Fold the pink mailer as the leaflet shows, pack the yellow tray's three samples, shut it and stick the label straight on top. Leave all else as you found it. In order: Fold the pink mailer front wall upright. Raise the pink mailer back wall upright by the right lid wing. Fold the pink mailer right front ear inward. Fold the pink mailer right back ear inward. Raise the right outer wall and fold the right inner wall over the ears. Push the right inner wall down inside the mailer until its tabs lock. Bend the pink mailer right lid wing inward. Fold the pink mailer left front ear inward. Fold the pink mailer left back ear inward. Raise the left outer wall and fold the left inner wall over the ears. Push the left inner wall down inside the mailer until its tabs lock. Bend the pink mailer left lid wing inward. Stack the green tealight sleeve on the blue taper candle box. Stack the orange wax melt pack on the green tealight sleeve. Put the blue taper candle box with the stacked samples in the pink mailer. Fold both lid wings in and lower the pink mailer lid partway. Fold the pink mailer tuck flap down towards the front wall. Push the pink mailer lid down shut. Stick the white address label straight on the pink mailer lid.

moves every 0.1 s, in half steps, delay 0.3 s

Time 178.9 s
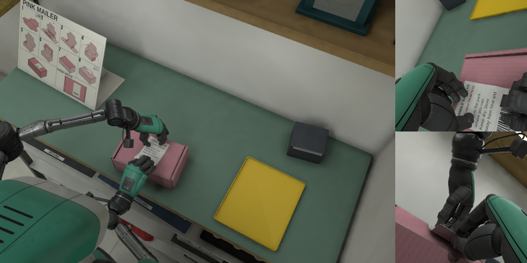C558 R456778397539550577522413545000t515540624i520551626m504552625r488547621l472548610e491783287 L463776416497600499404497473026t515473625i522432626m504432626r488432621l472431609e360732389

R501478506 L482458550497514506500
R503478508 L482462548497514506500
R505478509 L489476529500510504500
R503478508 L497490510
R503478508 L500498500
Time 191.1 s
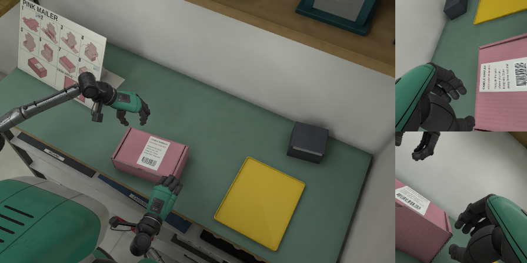C558 R477779374526571566526429566030t515524624i521570625m504570625r487569621l473571610e513774262 L446762425500600500401500486041t515481625i521425625m504425625r488424621l472422610e349726388

R538476486 L448484496l500497500
R523484493 L450484496
L468490496
hold
hold
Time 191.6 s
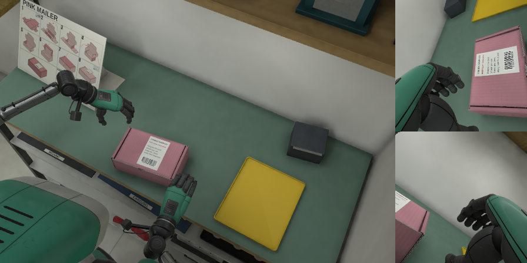C558 R487772370526571566526429566054t515512624i521582625m504582625r487582621l473585610e522765257 L432758424500600500401500486064t515493625i521414625m504414625r488413621l473412609e337724383

R502500500
L496498500
L478492497
R502500500 L462488496
L468490496
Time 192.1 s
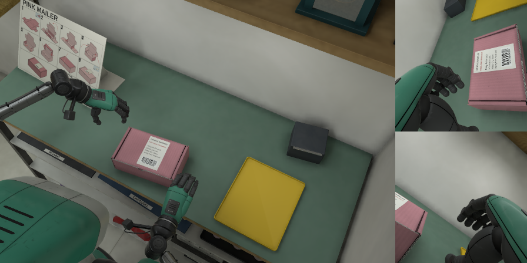C558 R487772370526571566526429566055t515512624i521582625m504582625r487582621l473585610e523764256 L430757424500600500401500486065t515493625i521414625m504413625r488413621l473411609e334723381

hold
hold
R500500500
hold
hold
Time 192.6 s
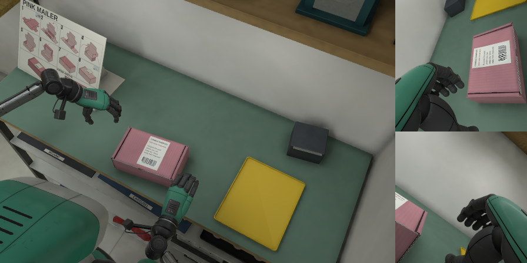C558 R487772370526571566526429566055t515512624i521582625m504582625r487582621l473585610e523764256 L424755423500600500401500486065t515493625i521414625m504413625r488413621l473411609e330722378

hold
hold
R500498500 L500498500
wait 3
L488496499
L480494498
L484496498
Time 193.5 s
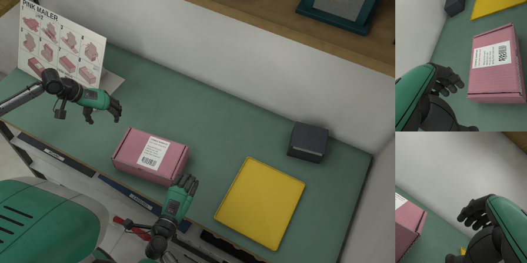C558 R487772370526571566526429566055t515512624i521582625m504582625r487582621l473585610e523764256 L424755423500600500401500486065t515493625i521414625m504413625r488413621l473411609e330722379

hold
hold
R502500500 L500498500
hold
hold
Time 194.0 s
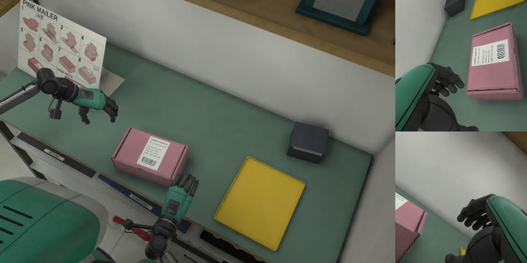C558 R487772370526571566526429566055t515512624i521582625m504582625r487582621l473585610e523764256 L421755423500600500401500486065t515493625i521414625m504413625r488413621l473411609e328721377

hold
L500500500
R502500500
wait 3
R502498500502502500500 L494498499
L490496499
R502500498500500500500
R500500498
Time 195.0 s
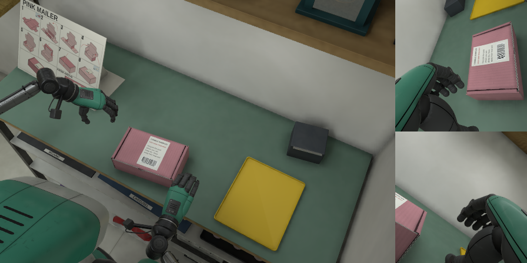C558 R488772370526571566526429566055t515512624i521582625m504582625r487582621l473585610e524764256 L421754423500600500401500486065t515493625i521414625m504413625r488413621l473411609e328721377

hold
L500500500
hold
hold
hold
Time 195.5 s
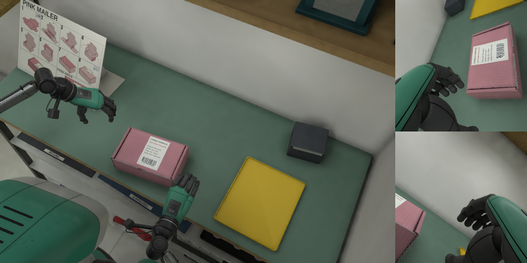C558 R488772370527570566526429565055t515512624i521582625m504582625r487582621l473585610e524764256 L420754423500600500401500486065t515493625i521414625m504413625r488413621l473411609e327721376

hold
hold
hold
hold
hold
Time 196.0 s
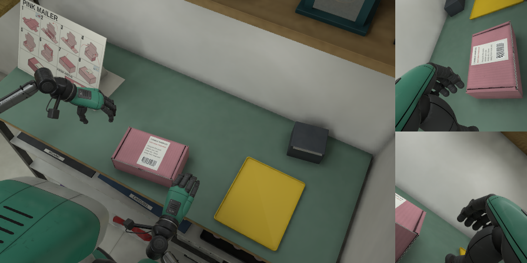C558 R488772370527570566526429565055t515512624i521582625m504582625r487582621l473585610e524764256 L420754423500600500401500486065t515493625i521414625m504413625r488413621l473411609e327721376

hold
hold
hold
hold
hold
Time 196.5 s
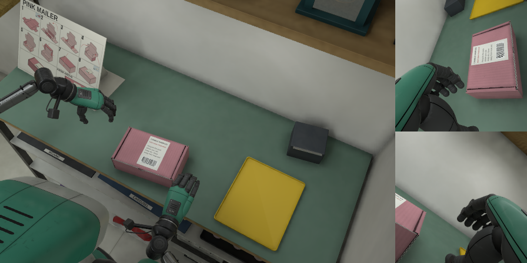C558 R488772370527570566526429565055t515512624i521582625m504582625r487582621l473585610e524764256 L420754423500600500401500486065t515493625i521414625m504413625r488413621l473411609e327721376

done
